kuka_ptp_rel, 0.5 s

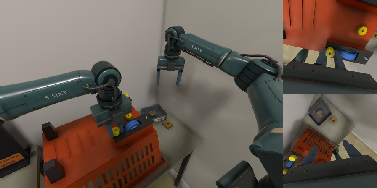R joints 92 57 -77 76 -92 104 -128, 517 -401 367, 0 1 -100, -54 -84 0, 83. L joints 94 -1 -88 85 -87 92 -86, 398 -95 316, 0 0 -100, 13 -99 0, 27. Torso joints 417. Base. Camera 107 -42 663, 73 -38 -57, -46 -89 0

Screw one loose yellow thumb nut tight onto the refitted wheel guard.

R: PTP_REL {A1 -0.02, A2 0.01, A3 0.00, A4 -0.05, A5 0.00, A6 -0.02, A7 -0.05}
L: PTP_REL {A1 -0.69, A2 -0.03, A3 0.72, A4 0.00, A5 -0.85, A6 0.45, A7 -57.96}
L: GRIP(23.8)
